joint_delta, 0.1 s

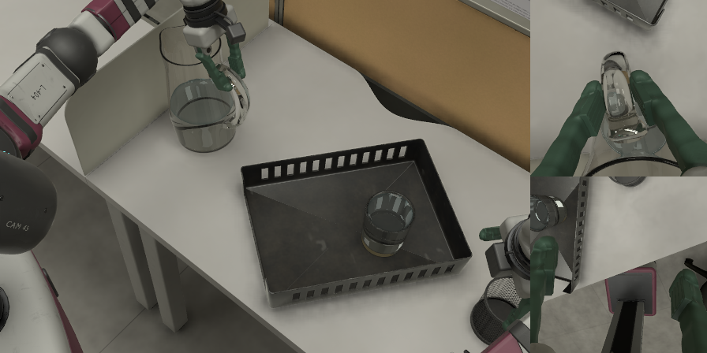R joints 73 22 46 -149 109 -149, 611 -139 329, 15 18 -97, -34 -91 -22, 100. L joints 40 54 44 -115 97 -86, 510 422 207, 15 -34 -93, -90 -43 1, 22. Torso joints 823. Camera 152 -334 1106, 28 49 -82, 88 -48 2

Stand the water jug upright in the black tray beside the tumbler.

R496502509502504502500 L501511511527509509478
